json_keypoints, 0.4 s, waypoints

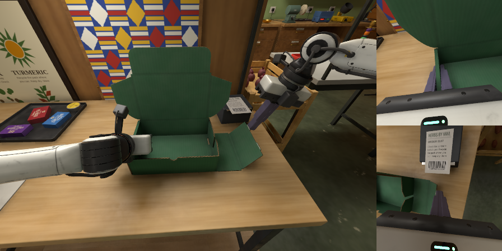R 491 -318 851, 17 25 -95, -16 -95 -27, 0. L 559 64 801, 77 -13 -63, -16 -99 0, 9. Base. Camera 152 -18 1183, 75 -17 -64, -22 -98 0
{"right": {"points": [470.2, -347.9, 965.1, 492.3, -308.9, 853.3, 489.1, -327.8, 847.8]}, "left": {"points": [467.0, 79.0, 876.7, 556.4, 49.3, 800.9, 561.2, 78.4, 800.9]}, "base": [0.0, 0.0, 0.000]}

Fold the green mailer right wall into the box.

{"right": {"points": [462.2, -344.6, 965.5, 494.5, -290.3, 863.1, 491.5, -308.1, 854.6]}, "left": {"points": [466.0, 76.9, 871.2, 557.2, 47.5, 797.6, 561.8, 75.7, 797.6]}}
